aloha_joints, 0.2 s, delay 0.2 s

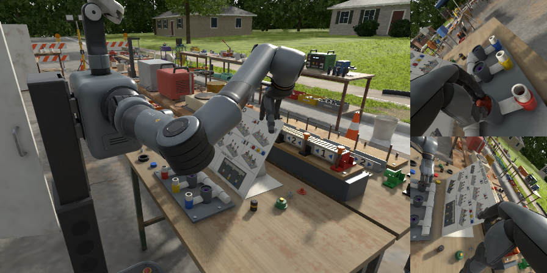R joints -5 90 30 114 118 -80 -27, 462 -364 389, 0 0 -100, 58 81 0, 96, tips 17 -13 122, 29 106 123, 6 107 125, -18 107 121. L joints 7 62 -44 139 58 -51 -19, 353 77 87, 2 -7 -100, -19 98 -7, 20, tips 16 -29 123, 25 -65 124, 6 -67 125, -13 -41 62. Torso joints 728. Base. Camera -114 -903 665, 49 78 -39, 85 -53 0
[0.126, 1.077, -0.761, 2.429, 1.013, -0.894, -0.337, 0.21, 0.016, -0.029, 0.123, 0.025, -0.065, 0.124, 0.006, -0.067, 0.125, -0.013, -0.041, 0.062, -0.084, 1.565, 0.520, 1.995, 2.059, -1.399, -0.474, 1.00, 0.017, -0.013, 0.122, 0.029, 0.106, 0.123, 0.006, 0.107, 0.125, -0.018, 0.107, 0.121, 0.728, 0.000, 0.000, 0.000]

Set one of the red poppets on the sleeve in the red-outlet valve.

[0.150, 1.161, -0.654, 2.456, 1.167, -0.905, -0.354, 0.27, 0.016, -0.026, 0.124, 0.025, -0.067, 0.124, 0.006, -0.067, 0.125, -0.013, -0.040, 0.067, -0.083, 1.566, 0.519, 1.995, 2.059, -1.398, -0.474, 1.00, 0.017, -0.013, 0.122, 0.029, 0.106, 0.124, 0.006, 0.107, 0.125, -0.018, 0.107, 0.121, 0.728, 0.000, 0.000, 0.000]
